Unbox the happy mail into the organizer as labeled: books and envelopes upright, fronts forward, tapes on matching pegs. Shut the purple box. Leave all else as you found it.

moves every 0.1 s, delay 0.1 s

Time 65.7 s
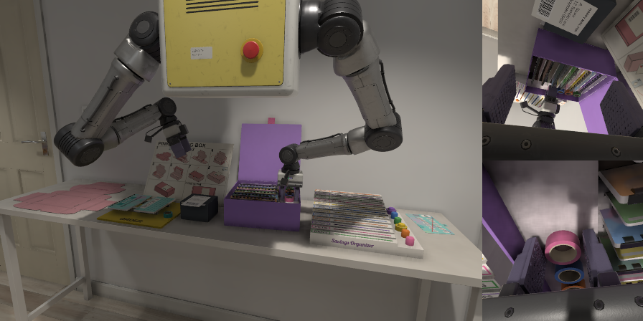C511 R546592517501600507402500519041e607519466 L444547518539592499503500600093e380529455

hold
hold
hold
R500495500500500500494
R500488500
R504478497
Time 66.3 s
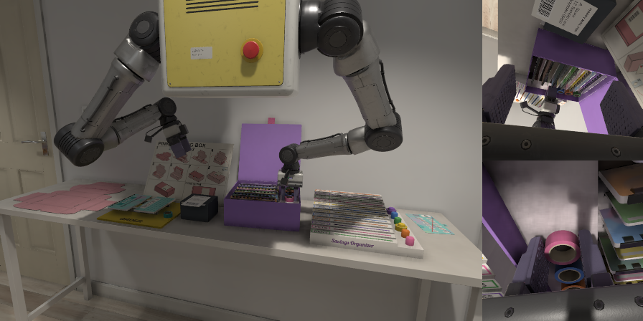C511 R546591516501600507402500519035e608519466 L444547518539592499503500600093e380529455

R511470491
R523474481
R535489471499501500500
R542502464499502500500e534483464
R545506463500502500500
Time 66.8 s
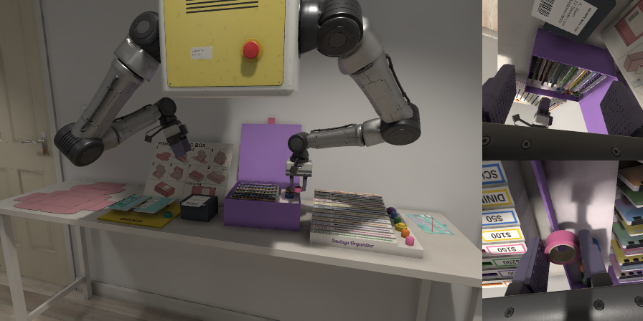C511 R558580507501600507402500520035e622511454 L444547518539592499503500600093e380529455

R545506464500502500500
R544505463
R544505464500502500500
R544505464
R544505464500502500500
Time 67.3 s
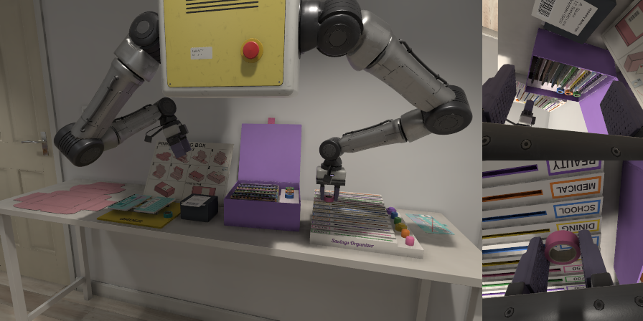C511 R582583487501600507403500523035e636499432 L444547518539592499503500600093e380529455

R544505464e516470467
R544505464500501500500e513470469
R544505464500502500500e510471471
R544505463
R545505463500502500500
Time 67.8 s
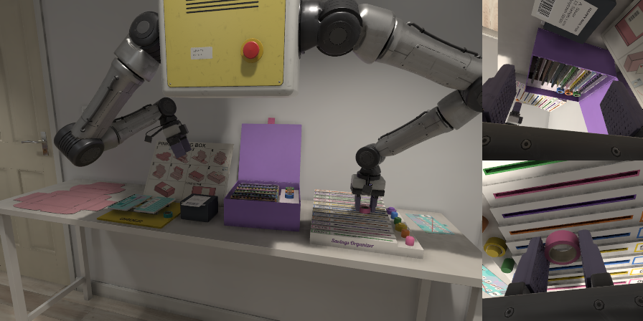C511 R606586467501600507404499526035e642483415 L444547518539592499503500600093e380529455

R544506464
R542507465499502499500
R533512472
R519519484
R507519494
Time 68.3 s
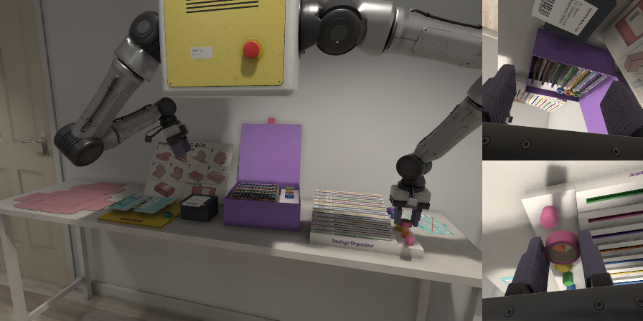C511 R627591450502600506404500529035e643476408 L444547518539592499503500600093e380529455

R501513499
R501506500500500500500
hold
hold
hold
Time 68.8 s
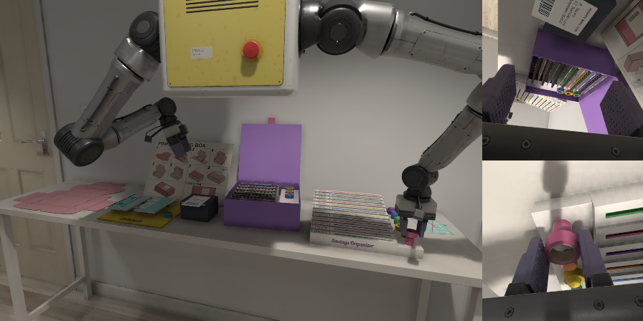C511 R627596449502600506404500529035e643479409 L444547518539592499503500600093e380529455

R500504500
R500509500
R500515500
R500517500
R500513500
R500507500
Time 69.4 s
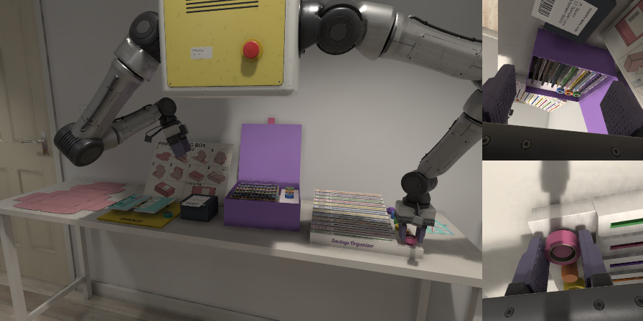C511 R627602449502600506404500529035e641484411 L444547518539592499503500600093e380529455

hold
hold
hold
R500500500501500500510
R500500500501500500508
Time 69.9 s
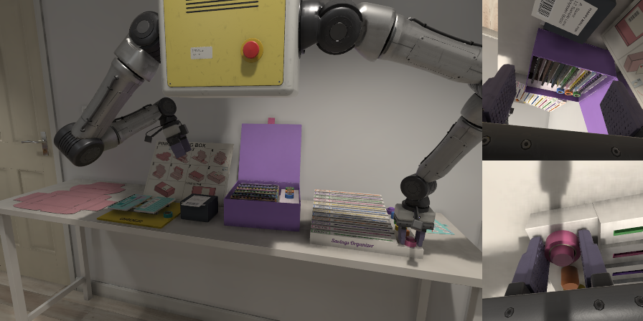C511 R627603449502600507404500529035e641485411 L444547518539592499503500600093e380529455

R500500500500500500500
hold
R500496500
R500488500
R496479505
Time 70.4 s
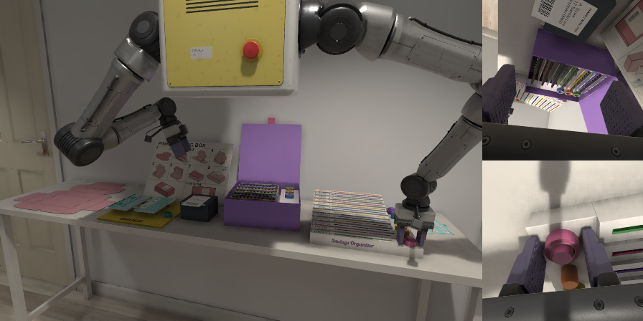C511 R627601449502600507404500529043e642483410 L444547518539592499503500600093e380529455

R487473513
R476475524500499500500
R466483533
R461489538500498500500e498516521
R459491539
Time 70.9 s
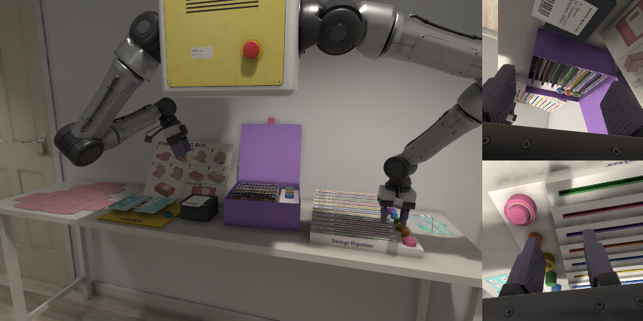C511 R614590463502600507404500527043e642483414 L444547518539592499503500600093e380529455

R460491539500499500500
R460492539500498500500
R460492539
R460491540500499501500
R460491539500499501500
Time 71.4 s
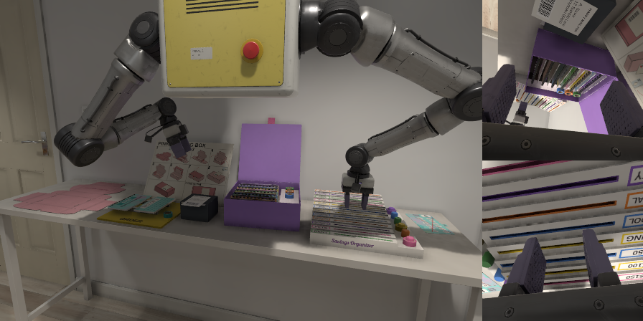C511 R592585484501600507403500525043e637496429 L444547518539592499503500600093e380529455

R460491539500498500500e484520539
R460491539
R460491539500498500500
R460492538
R460491539500499500500
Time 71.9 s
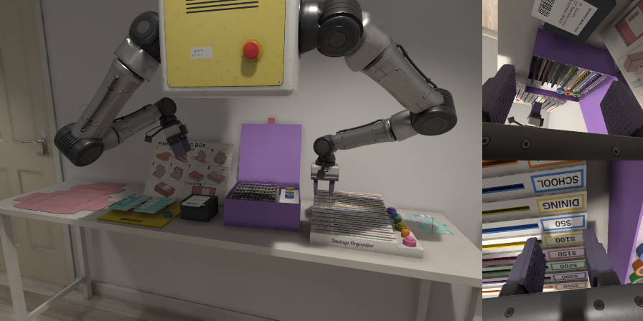C511 R570580505501600507402500522043e627507450 L444547518539592499503500600093e380529455

R460491539500499500500e472511542
R460491539500498500500
R464496536
R470506529501499500500
R480512519501499500500
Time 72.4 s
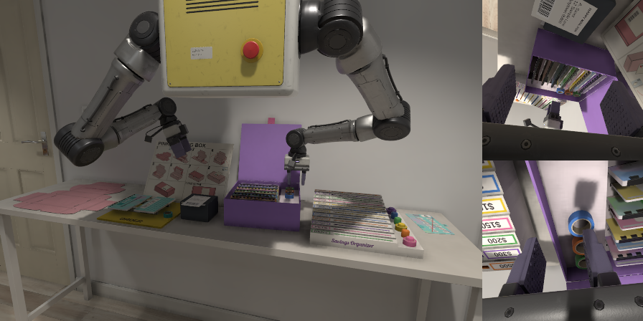C511 R550578525501600507402500519043e610512470 L444547518539592499503500600093e380529455

R491514508
R499511501
R501506499
R500502500
hold
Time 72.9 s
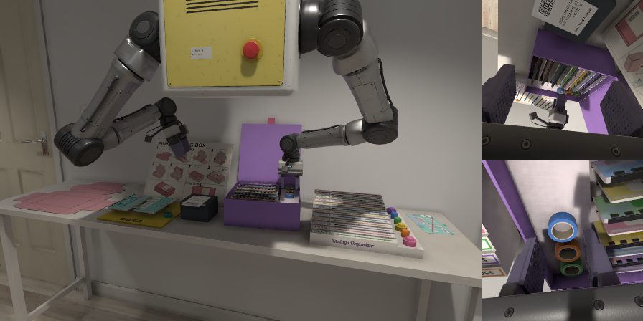C511 R548583527501600507402500519043e607515472 L444547518539592499503500600093e380529455

hold
hold
R500507500
R500515500
R500520499
R500519500
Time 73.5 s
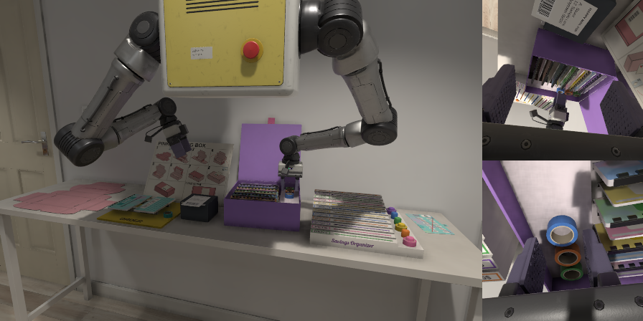C511 R548587527501600507402500519043e605517471 L444547518539592499503500600093e380529455

R500513500
R500505500
R500501500
hold
hold
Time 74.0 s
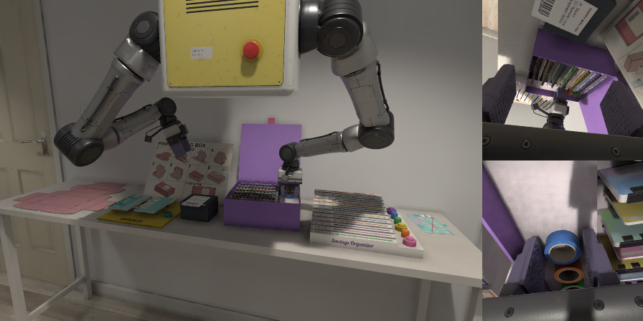C511 R548592527501600507402500519043e604518471 L444547518539592499503500600093e380529455

R500500500500500500487
hold
hold
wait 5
R500496500
R500488500500500500494e505493503
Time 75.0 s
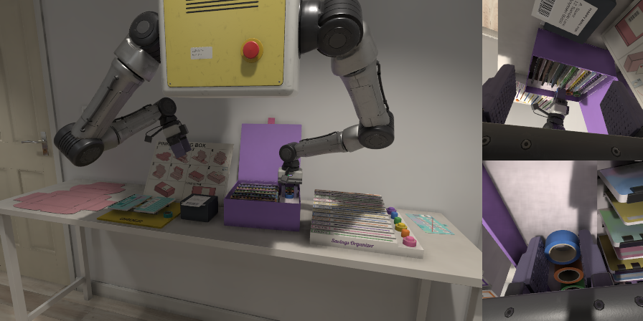C511 R548592527501600507402500519035e604518471 L444547518539592499503500600093e380529455

R505478499e512488502
R513468497
R527472492499501500500
R542486488499502500500
R552498484500502500500
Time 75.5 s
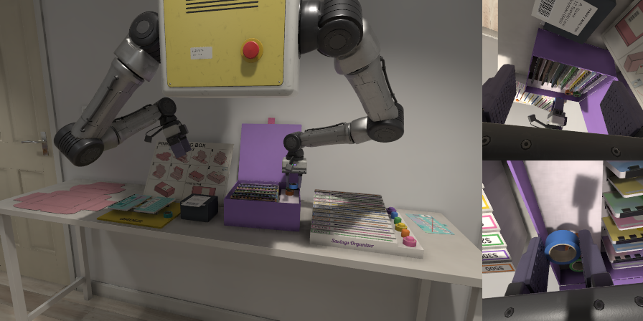C511 R556579525501600507402500520035e615510466 L444547518539592499503500600093e380529455

R555501483e532483470
R555501484500502500500e529481471
R555501485e526481471
R555502484500502500500e523482471
R555501484500502500500e520482472
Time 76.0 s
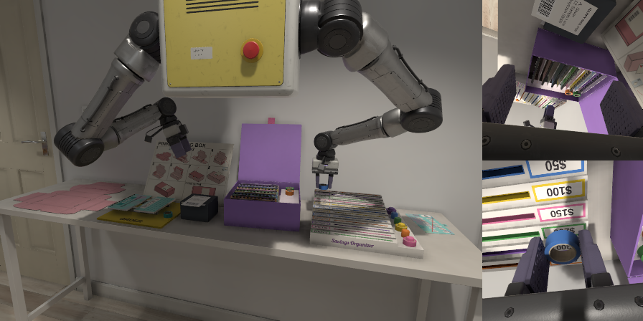C511 R586580516501600507403500523035e630501450 L444547518539592499503500600093e380529455

R554500484500502500500e518481473
R554501484
R554502484500502500500
R554501484
R554501484500502500500
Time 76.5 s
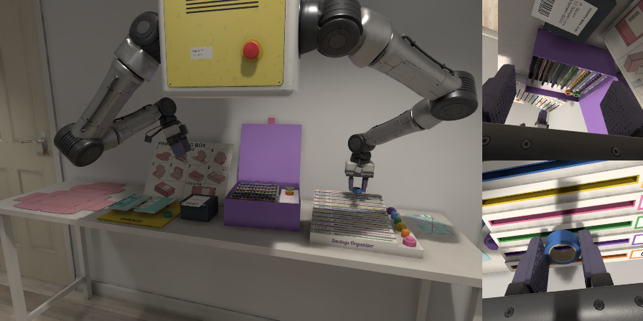C511 R615580507501600507403499526035e638492436 L444547518539592499503500600093e380529455

R554502484500502499500
R549511486
R540525488500501500500
R527532492500501500500
R512529496
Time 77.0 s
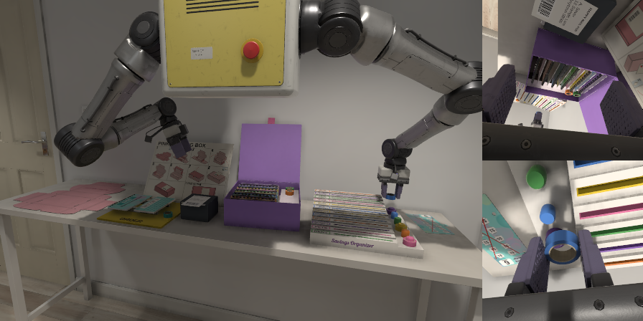C511 R641588499501600507404500529035e639492432 L444547518539592499503500600093e380529455

R503521499e494511508
R500512500e497505507
R500505501
hold
hold
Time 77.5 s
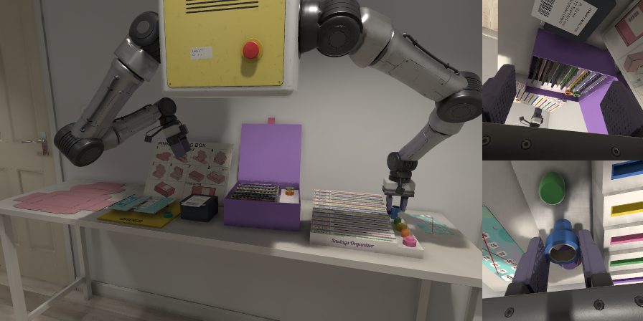C511 R643596499502600507404500529035e637495435 L444547518539592499503500600093e380529455

R500500500
hold
R500502500
R500506500
R500512500
R500517500
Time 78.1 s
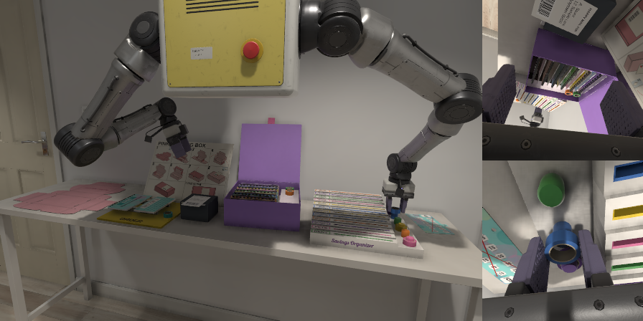C511 R643598499502600507404500529035e636497436 L444547518539592499503500600093e380529455

R500516500
R500510500
hold
R500501500
hold
hold
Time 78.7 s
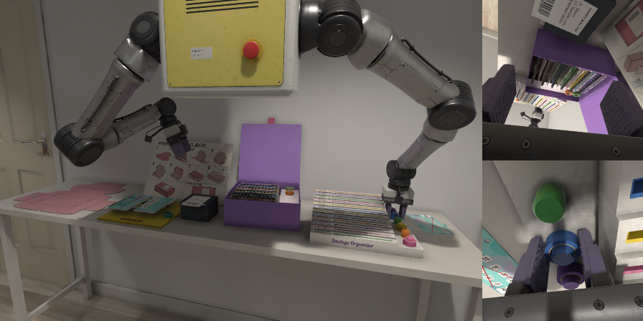C511 R643603499502600507404500529035e634500438 L444547518539592499503500600093e380529455

R500500500500500500510
R500500500500500500508
hold
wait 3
R500499500
R500492500
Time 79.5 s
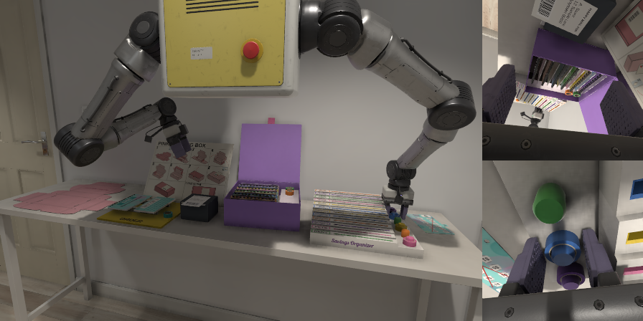C511 R643603499502600507404500529043e634500438 L444547518539592499503500600093e380529455

R500482500
R500468501
R498456501
R490451504
R479453509
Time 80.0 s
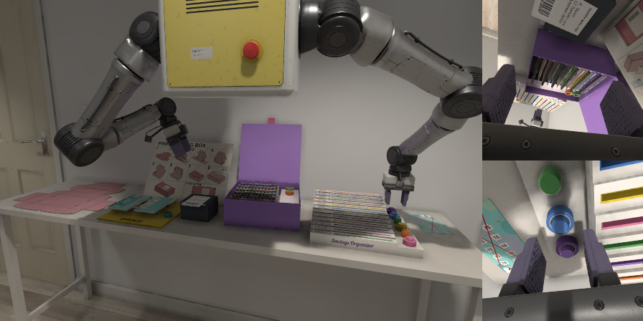C511 R641585500502600507404500529043e640489431 L444547518539592499503500600093e380529455

R464467515500499501500
R454481519500498501500e499499513
R448493521e495507521
R448498522500498500500
R447501521
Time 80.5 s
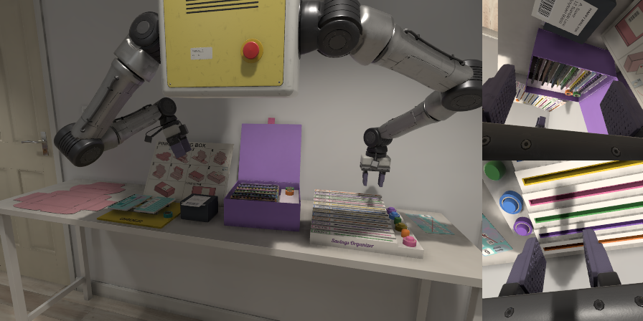C511 R617575510502600507404500526043e639490438 L444547518539592499503500600093e380529455

R446501521499498500500
R447501522
R448501522500498500500
R448501521e480515532
R447501521500498500500
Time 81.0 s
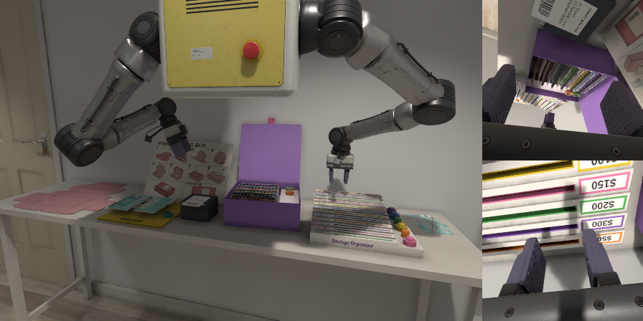C511 R589575521502600507403500523043e630500454 L444547518539592499503500600093e380529455

R447500522
R447501522500498501500
R448501522500498501500
R449501521500498500500e468511532
R455507519e468510529
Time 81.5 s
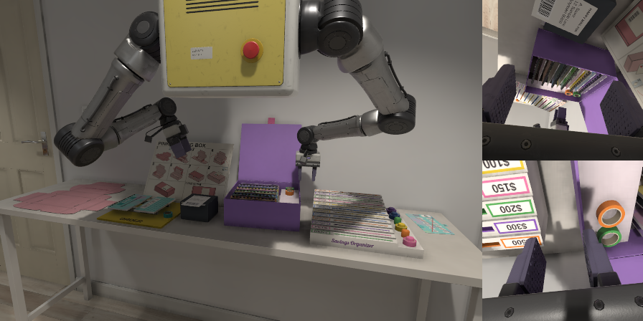C511 R560576533501600506402500520043e613508472 L444547518539592499503500600093e380529455

R463513515501499500500
R478516508
R492515503500499500500
R500511500
R501505500
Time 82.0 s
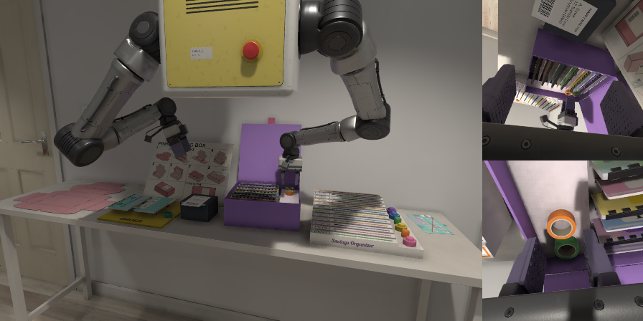C511 R550583537501600507402500519043e604512478 L444547518539592499503500600093e380529455

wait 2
R500500500
hold
R500501500
R500507499
R500514499
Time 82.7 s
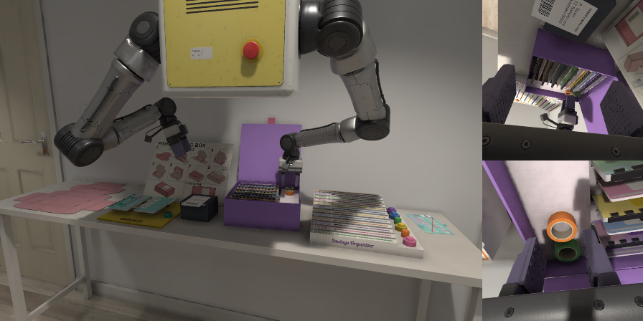C511 R550584537501600507402500519043e603513477 L444547518539592499503500600093e380529455

R500520499
R500520500
R500513500
R500505500
hold
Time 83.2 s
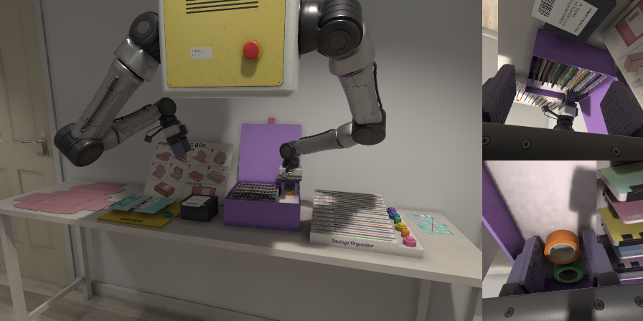C511 R550592537501600507402500519043e600516477 L444547518539592499503500600093e380529455

R500500500
hold
hold
R500500500500500500487
hold
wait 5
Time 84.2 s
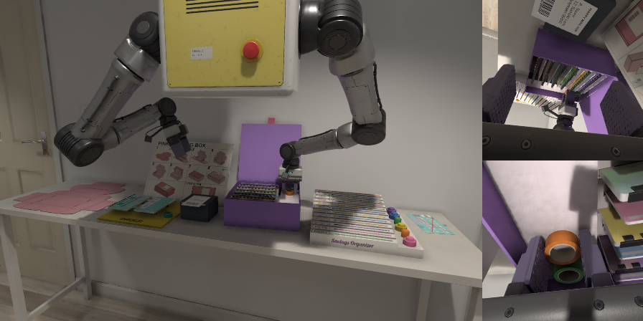C511 R550592537501600507402500518035e600516477 L444547518539592499503500600093e380529455

R500500500500500500494
R500496500
R500488500
R504478497
R510469491500501500500e522485495
R521474481
R533489471500501500500
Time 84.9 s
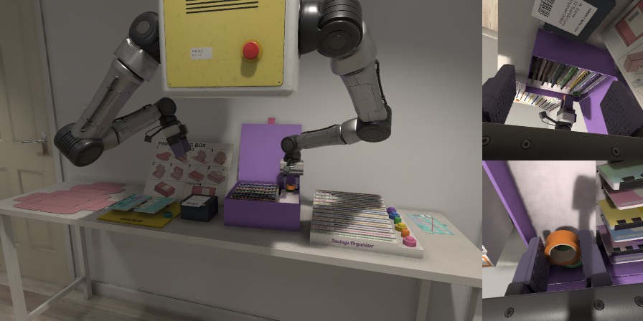C511 R553581534501600507402500519035e609511474 L444547518539592499503500600093e380529455

R539502463499502500500
R541506460
R542505462500501500500
R542505462500502500500e530484461
R541505462e527482462
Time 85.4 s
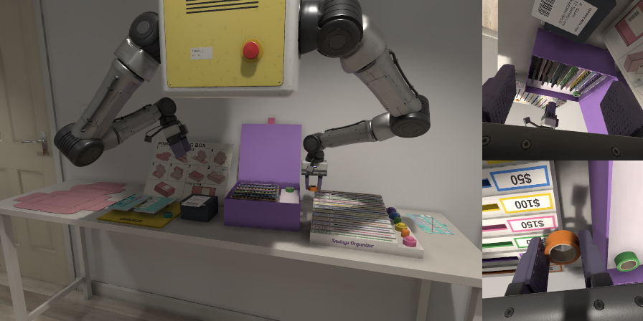C511 R574582515501600507402500522035e627505453 L444547518539592499503500600093e380529455

R541505462500501500500e524481461
R541505461500502500500e522480461
R541505461
R542505462500501500500
R541504462500501500500
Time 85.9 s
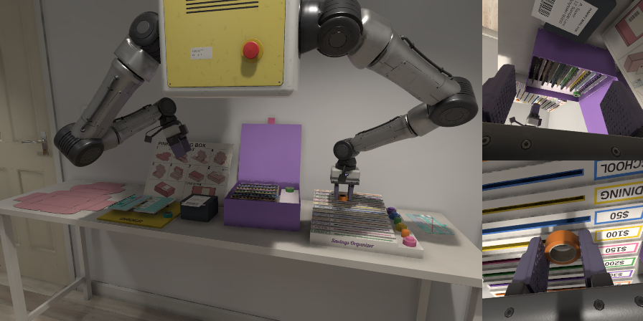C511 R597585494502600507403500525035e638494432 L444547518539592499503500600093e380529455

R541504462499502500500
R541505462499502500500
R542505461500502500500
R541505461
R538508465500501500500
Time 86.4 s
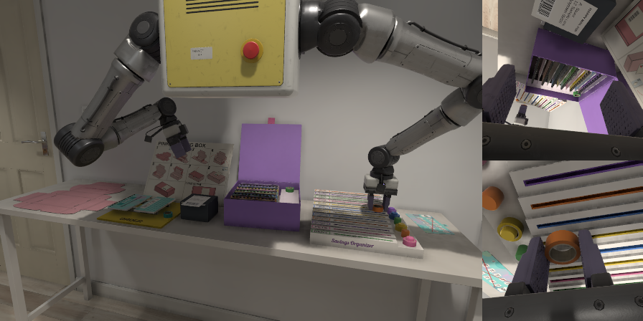C511 R619587473502600507404500528035e643482416 L444547518539592499503500600093e380529455

R532514470500501500500
R522517479
R510517491500501500500
R502513499
R500507500
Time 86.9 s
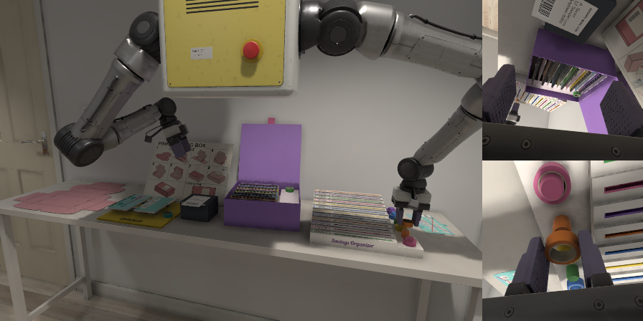C511 R631595462501600507404499529035e642482413 L444547518539592499503500600093e380529455

R500503499
R500501500
hold
hold
hold
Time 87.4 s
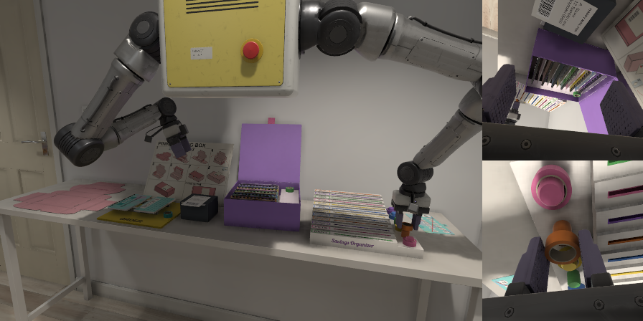C511 R631596462502600507404500529035e642483413 L444547518539592499503500600093e380529455

R500504500
R500509501
R499514500
R500516500e497510509
R500513500
R501507501
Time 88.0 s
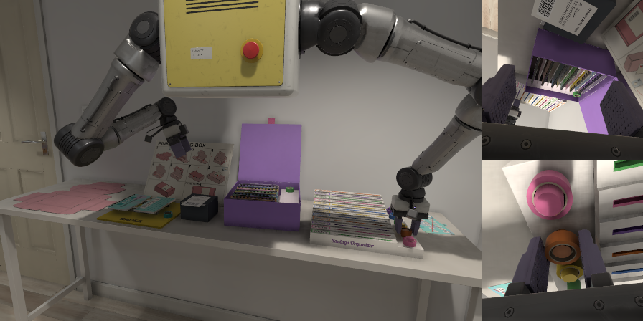C511 R631602462501600507404499529035e641487416 L444547518539592499503500600093e380528455

hold
hold
R500500500500500500510
R500500500500500500508
hold
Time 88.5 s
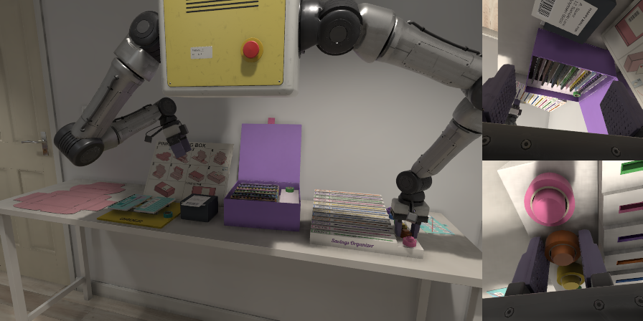C511 R631603462502600507404500529038e641488417 L444547518539592499503500600093e380529455

hold
R500499500
R499492500
R499483501
R495470507
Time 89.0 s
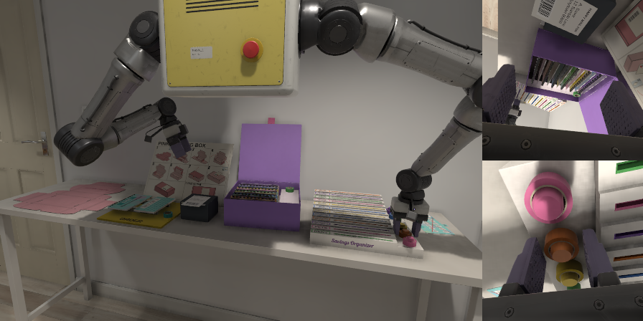C511 R631600462502600507404500529043e642485415 L444547518539592499503500600093e380529455

R487463515501499500500
R476471526
R466484536502499499500
R460492542502498499500
R460493543502498500500
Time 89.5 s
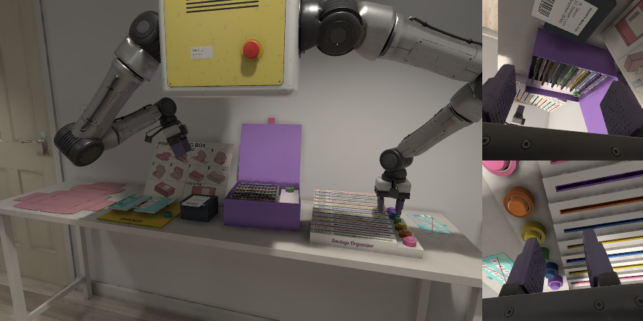C511 R617587477503600509404500527043e642485419 L444547518539592499503500600093e380529455

R461493542502499500500
R462493542502499499500e491521533
R461494542502498500500e489520536
R461493543502498500500
R461493542502499500500
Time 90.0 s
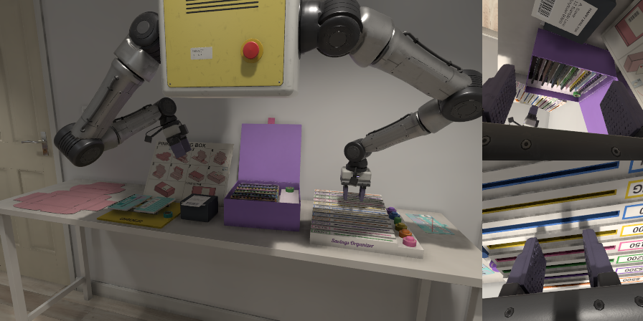C511 R596583500503599513403500524043e636496436 L444547518539592499503500600093e380529455

R461493542502499499500
R462494541502498499500
R461493542502498500500
R461493542502499500500e475512541
R461493542502499500500
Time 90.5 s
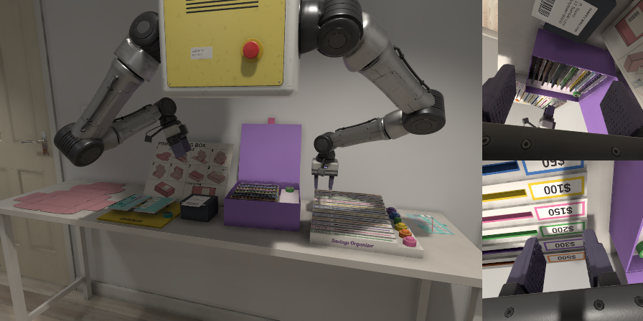C511 R575579523503599516402500522043e624506457 L444547518539592499503500600093e380529455

R462493541502498499500
R461494541502498499500
R462496541502499500500
R466499538502499500500
R478508524e475504522
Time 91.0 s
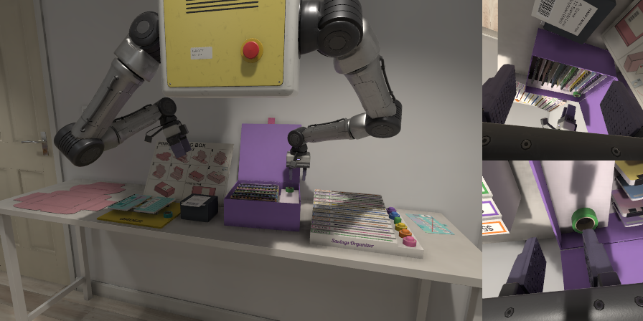C511 R555577544504598519402500519043e606511477 L444547518539592499503500600093e380529455

R490516511
R498516502
R499509500
R500503500
hold
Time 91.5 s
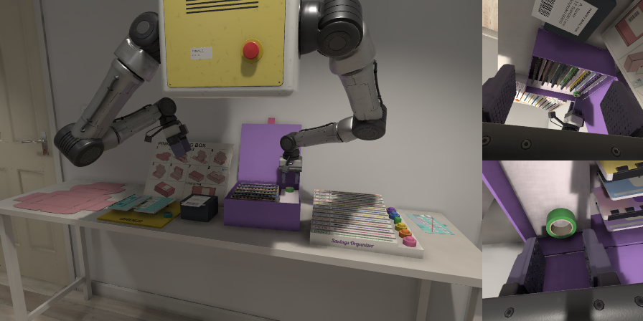C511 R552583547504598520402500519043e601513479 L444547518539592499503500600093e380529455

hold
hold
R500507500
R500515499
R500520499
R500520499
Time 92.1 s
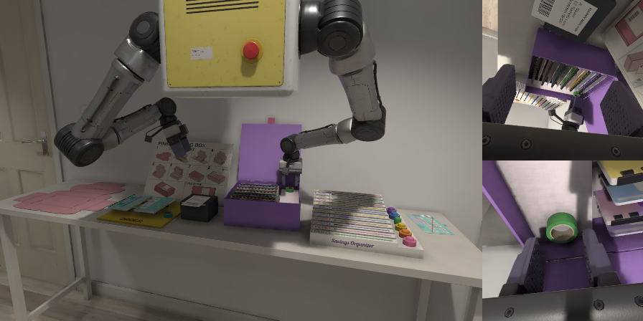C511 R552587547504598520402500519043e600515479 L444547518539592499503500600093e380529455

R500514500
hold
R500501500
R500500500
hold
hold
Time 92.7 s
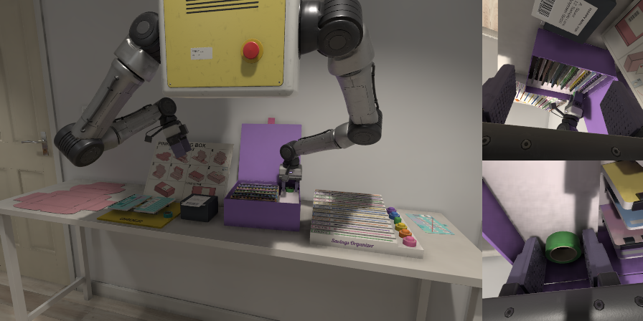C511 R552592547504598520402500519043e598516478 L444547518539592499503500600093e380529455

R500500500500500500487
R500500500
hold
hold
hold
hold
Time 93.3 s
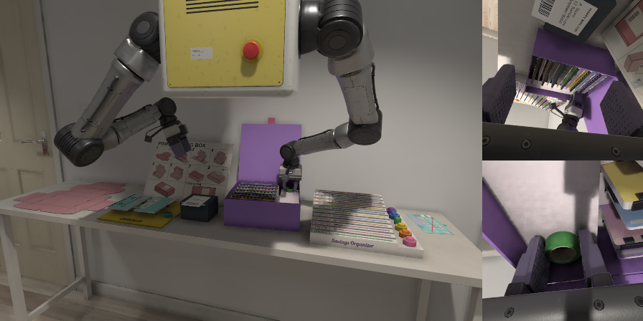C511 R552592547504598520402500519035e598516478 L444547518539592499503500600093e380529455

R500499500500500500494
R500492500
R501483500
R505469497e517486500
R511461493e525481496
R526472483e532484484
